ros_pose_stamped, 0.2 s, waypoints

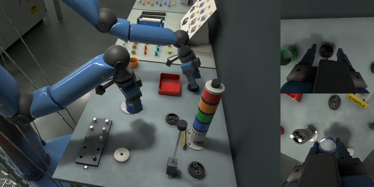R 487 -34 948, 21 14 -97, 57 -82 0, 55. L 753 217 872, 46 -14 -88, -30 -95 0, 68. Base. Camera 544 -560 1503, -5 72 -69, 100 9 2
right_pose: {position: {x: 0.4870, y: -0.0341, z: 0.9481}, orientation: {x: -0.946, y: -0.298, z: -0.123, w: 0.038}}
right_gripper: {position: 0.0546}
left_pose: {position: {x: 0.7532, y: 0.2168, z: 0.8719}, orientation: {x: 0.958, y: -0.146, z: 0.246, w: 0.037}}
left_gripper: {position: 0.0679}
base: {forward: 0.0000, left: 0.0000, turn_left: 0.000}

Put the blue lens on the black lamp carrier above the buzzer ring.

right_pose: {position: {x: 0.4787, y: 0.0025, z: 0.9768}, orientation: {x: -0.946, y: -0.298, z: -0.122, w: 0.040}}
right_gripper: {position: 0.0488}
base: {forward: 0.0001, left: -0.0001, turn_left: 0.000}
